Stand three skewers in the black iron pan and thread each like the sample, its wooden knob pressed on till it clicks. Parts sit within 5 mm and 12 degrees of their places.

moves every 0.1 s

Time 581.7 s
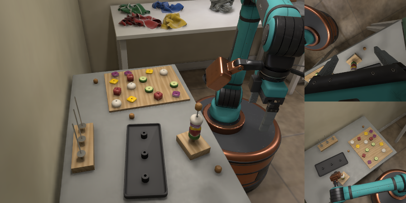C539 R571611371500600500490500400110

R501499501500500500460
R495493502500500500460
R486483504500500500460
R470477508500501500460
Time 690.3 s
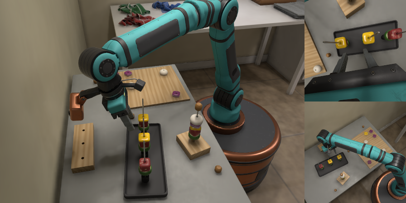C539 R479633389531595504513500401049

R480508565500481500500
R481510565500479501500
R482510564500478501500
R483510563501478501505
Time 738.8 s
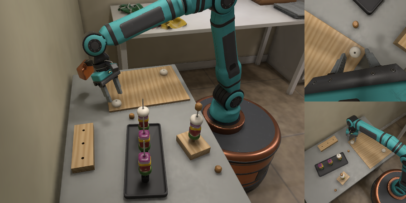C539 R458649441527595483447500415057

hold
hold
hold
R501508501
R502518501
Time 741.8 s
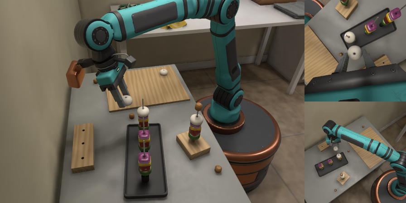C539 R475618394530595495483500402042

R522477445500486499500
R519480453500490499500
R514485464
R509490479
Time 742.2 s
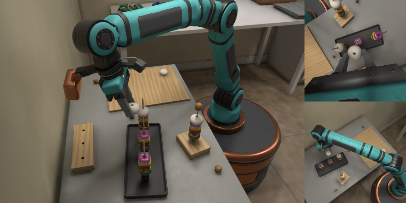C539 R482612377531595499496501400042

hold
hold
hold
hold
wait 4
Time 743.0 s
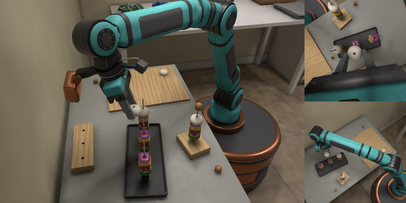C539 R483611375531595499496500400042

R509500501
R516502500
R520504500
R519507500
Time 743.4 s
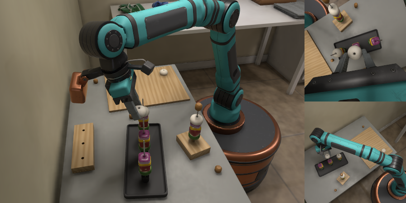C539 R487612375531595499496500400042

R512509500
R507510501
R503512501
R501516501
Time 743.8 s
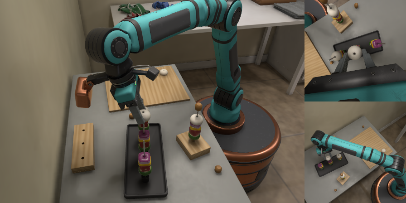C539 R489616375531595499496500400042

R501525501
R501533501
R501535501
R501531501
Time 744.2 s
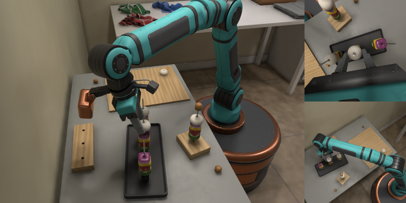C539 R489627375531595499496500400042

R501519501
hold
hold
R501499501
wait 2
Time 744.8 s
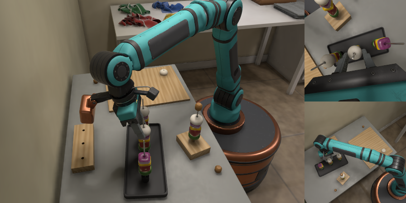C539 R489631375531595499496500400042

R501498501500500500515
R501498501500500500513
hold
hold
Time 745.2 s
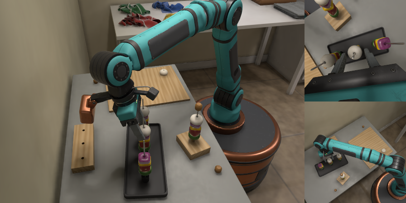C539 R489631375531595499496500400055

R500490501
R497475502
R494459507
R493447516
